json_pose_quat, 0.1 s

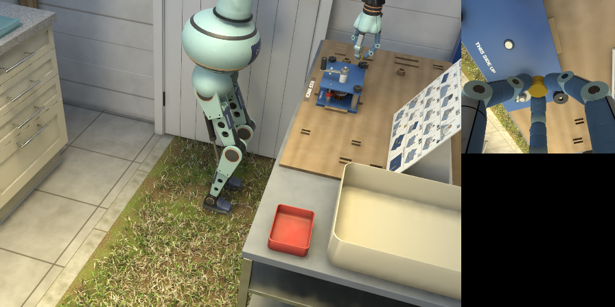R 505 -250 1030, -1 0 -100, 65 -76 -1, 16, tips 0 -16 146, 14 8 146, -14 9 146. Base. Camera 460 -1946 1755, -18 79 -59, 96 27 8
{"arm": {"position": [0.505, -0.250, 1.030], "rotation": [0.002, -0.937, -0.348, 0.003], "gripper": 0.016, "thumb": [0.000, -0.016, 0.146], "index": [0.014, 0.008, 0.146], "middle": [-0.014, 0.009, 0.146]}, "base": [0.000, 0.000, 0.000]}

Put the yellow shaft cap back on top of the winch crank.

{"arm": {"position": [0.477, -0.278, 1.047], "rotation": [0.001, -0.959, -0.282, 0.004], "gripper": 0.001, "thumb": [0.000, -0.004, 0.140], "index": [-0.001, 0.000, 0.138], "middle": [0.001, -0.001, 0.137]}}
